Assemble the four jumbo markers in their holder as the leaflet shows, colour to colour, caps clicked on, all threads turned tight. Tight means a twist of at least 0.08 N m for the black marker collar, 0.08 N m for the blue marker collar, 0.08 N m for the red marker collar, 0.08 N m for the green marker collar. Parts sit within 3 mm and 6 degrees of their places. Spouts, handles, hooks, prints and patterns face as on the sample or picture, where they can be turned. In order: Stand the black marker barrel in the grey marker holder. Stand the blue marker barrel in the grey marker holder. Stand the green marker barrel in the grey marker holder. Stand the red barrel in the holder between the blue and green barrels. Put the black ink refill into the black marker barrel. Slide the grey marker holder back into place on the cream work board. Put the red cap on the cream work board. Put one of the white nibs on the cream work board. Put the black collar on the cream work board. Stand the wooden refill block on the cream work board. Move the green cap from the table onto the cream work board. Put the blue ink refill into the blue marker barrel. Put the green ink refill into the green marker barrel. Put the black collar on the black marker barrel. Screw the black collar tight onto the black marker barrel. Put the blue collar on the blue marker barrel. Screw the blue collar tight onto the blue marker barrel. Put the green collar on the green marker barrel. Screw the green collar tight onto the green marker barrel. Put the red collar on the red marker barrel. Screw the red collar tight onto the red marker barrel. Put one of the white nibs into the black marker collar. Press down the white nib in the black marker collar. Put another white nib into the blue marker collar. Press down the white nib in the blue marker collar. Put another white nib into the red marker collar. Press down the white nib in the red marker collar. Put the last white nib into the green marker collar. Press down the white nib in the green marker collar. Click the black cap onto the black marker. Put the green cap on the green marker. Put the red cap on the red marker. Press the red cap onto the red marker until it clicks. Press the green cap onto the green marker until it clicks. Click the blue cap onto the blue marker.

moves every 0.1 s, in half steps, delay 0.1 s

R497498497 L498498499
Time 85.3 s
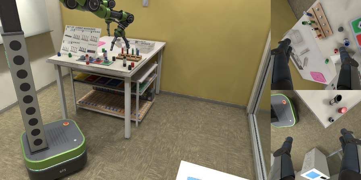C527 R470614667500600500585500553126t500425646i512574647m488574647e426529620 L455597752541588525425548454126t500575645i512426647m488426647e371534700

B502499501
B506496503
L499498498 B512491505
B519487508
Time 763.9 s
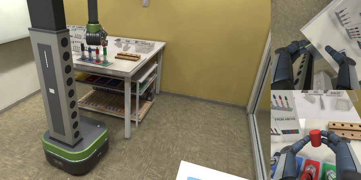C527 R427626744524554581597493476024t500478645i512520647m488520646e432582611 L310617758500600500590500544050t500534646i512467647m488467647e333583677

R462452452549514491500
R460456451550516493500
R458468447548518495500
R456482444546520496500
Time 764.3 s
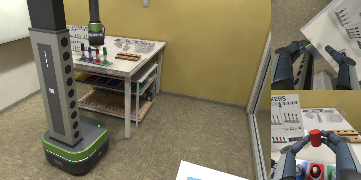C527 R420618737534529590594495466024t500478645i512520647m488520646e437580600 L310617758500600500590500544050t500534646i512467647m488467647e333583677

R458504439542524495500
R467522439537526492500
R485532444526524491500
R498532455518520489500
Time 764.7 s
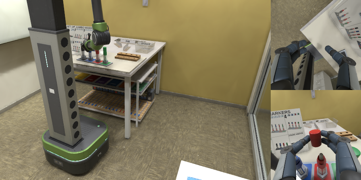C527 R414619728546507588589501454024t500478645i512520647m488520646e445580602 L310617758500600500590500544050t500534646i512467647m488467647e333583677

R505522472
hold
R502502493502504499500
R501500498
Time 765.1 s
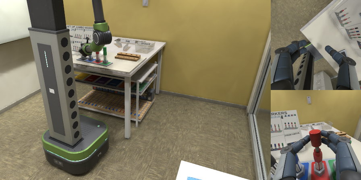C527 R414622723552500585585500448024t500478645i512520647m488520646e446580606 L310617758500600500590500544050t500534646i512467647m488467647e333583677

hold
hold
R502508499501500502500
R502516499504500505500
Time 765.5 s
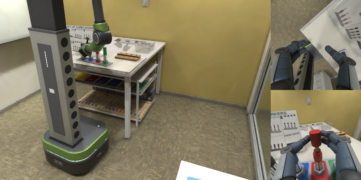C527 R414622723553500585585500447024t500478645i512520647m488520646e446580607 L310617758500600500590500544050t500534646i512467647m488467647e333583677

R502528499
R499534498
R499536498
R499534498
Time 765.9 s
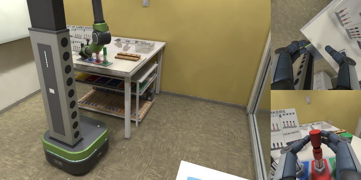C527 R415627723553500585585503447024t500478645i512520647m488520646e444581608 L310617758500600500590500544050t500534646i512467647m488467647e333583677

R499528498
R499522498
hold
hold
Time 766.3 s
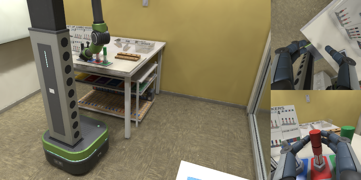C527 R415632723553500585585503447024t500478645i512520647m488520646e443582611 L310617758500600500590500544050t500534646i512467647m488467647e333583677

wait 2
Rt500505498i500494498m500495498
Rt500500499i500499500m500499500
Rt500499500i500502500m500502500
Rt500498500i500503500m500503500
Rt500497500i500504500m500504500
Rt500493501i500508500m500507500
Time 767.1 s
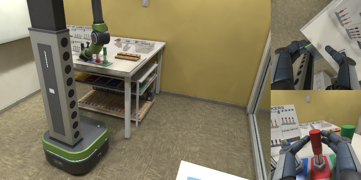C527 R415632723553500585585503447028t500476645i512521647m488522647e442582611 L310617758500600500590500544050t500534646i512467647m488467647e333583677

Rt500494501
Rt500496501
hold
hold
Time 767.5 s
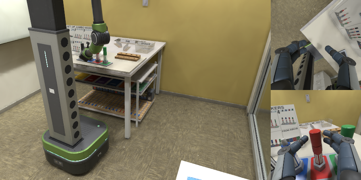C527 R415632723553500585585503447042t500470646i512529647m488529647e442582611 L310617758500600500590500544050t500534646i512467647m488467647e333583677

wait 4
R501494498
R501484498
R501468498
R499450498
R499442498
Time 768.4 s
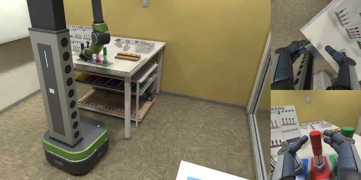C527 R415630723553500585585503447042t500470646i512529647m488529647e443581610 L310617758500600500590500544050t500534646i512467647m488467647e333583677

R499444498
R501458498
R501474498
hold
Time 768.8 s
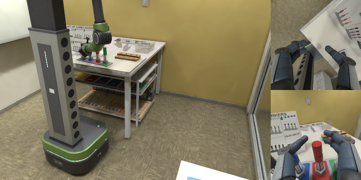C527 R415621723553500585585503447042t500470646i512529647m488529647e446580606 L310617758500600500590500544050t500534646i512467647m488467647e333583677

hold
hold
hold
R504482515500498508500 L521498492t500497500i500502500m500502500
R511464534498498517500 L543498484500502500500t500489497i500509498m500509498
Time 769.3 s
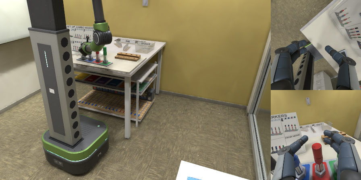C527 R415620723553500585585503447042t500470646i512529647m488529647e446580606 L310617758500600500590500544050t500534646i512467647m488467647e333583677

R529442554497498528500 L576498475500506500500t500496499i500504499m500504499
R547432564493498535500 L599496469502508499500t500487497i500511498m500511498
R567440564488498539500 L617496464502510499500t500504502i500498501m500497501
R581458554483498542500 L626494459502510499500m500497501
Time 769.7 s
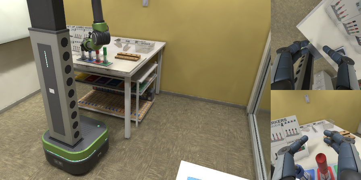C527 R418613731552508585584513448042t500470646i512529647m488529647e444580603 L320617755499600500591501542037t500527644i512473646m488473646e335583671

R591480537476500542500 L630494458499510498500t500507502
R595500520471500539500 L631494458499510498500
R594510503469502538500 L631494458499508498500
R593516491468502536500 L631496458499508498500
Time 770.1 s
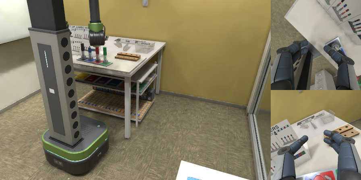C527 R432609738547530583580526446042t500470646i512529647m488529647e437580599 L340616748499600500593501537043t500530646i512471647m488471647e336582659

R593516476468504536500 L631496458501510498500
R592514466466506536500 L632496460501510498500
R591508454466506536500 L632496460501510498500
R590502444466508536500 L632498460499510498500
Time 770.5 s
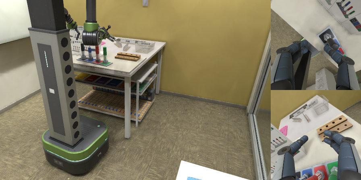C527 R447612735539553575573532440042t500470646i512529647m488529647e428579598 L362616741499600500595501532043t500531646i512471647m488471647e329581654

R589496430464508535500 L634498459499510498500
R588492420463510533500 L634500459499510498500
R587486410463512533500 L634502459499512498500
R587484401463512531500 L634504459499512498500
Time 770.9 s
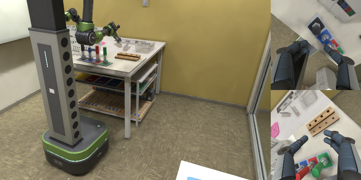C527 R462612725529573562563534430042t500470646i512529647m488529647e420579600 L384615735499600500596501526043t500531646i512471647m488471647e323581659

R585480394462514529500 L634508461499512498500
R583480388462516527500 L628516461499514498500
R582480384461518525500 L609536466499514498500
R582482384461520523500 L582554473499514498500
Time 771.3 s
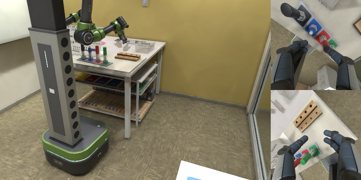C527 R475610707518588544552529420042t500470646i512529647m488529647e415580608 L405617728499600500598501519043t500531646i512471647m488471647e326583669

R583486386461522523500 L550562484
R584488392460522521500 L523558492
R588492403462524519500 L505540496
R589494417463524516500 L499522498
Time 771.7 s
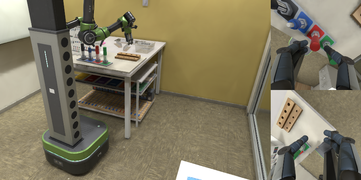C527 R489608688509597523539517409042t500470646i512529647m488529647e419582618 L416626724499600500599501513043t500531646i512471647m488471647e329583673

R585498439469522515500
R574500459474518511500
R547500477483512507500
hold
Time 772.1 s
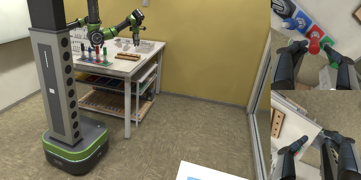C527 R502607676501600504526504403042t500470646i512529647m488529647e432583625 L416629724500600500599500513043t500531646i512471647m488471647e329583672

hold
R499498498
hold
hold
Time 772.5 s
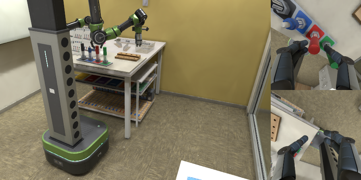C527 R505607674500600500523500403042t500470646i512529647m488529647e435583627 L416629724500600500599500513043t500531646i512471647m488471647e329583672

hold
hold
R496498501 L496500501
R496498501
hold
